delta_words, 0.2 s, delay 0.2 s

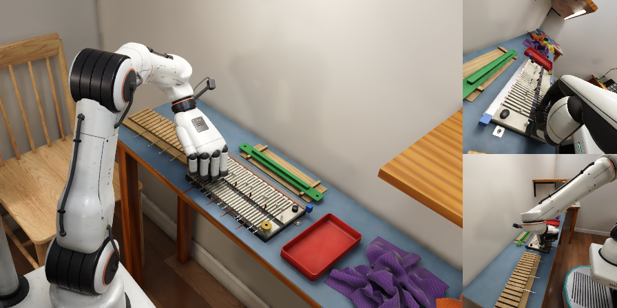R 15 914 1039, 5 100 -8, 60 -9 -79, 0, tips 24 56 155, 26 77 157, 9 62 105, -14 58 94, -31 56 85. Base. Camera 936, 5 62 78, 100 -8 0

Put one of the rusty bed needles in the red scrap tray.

R right 0t501505497i501494496m500499495r500500496l501501496 B500500500
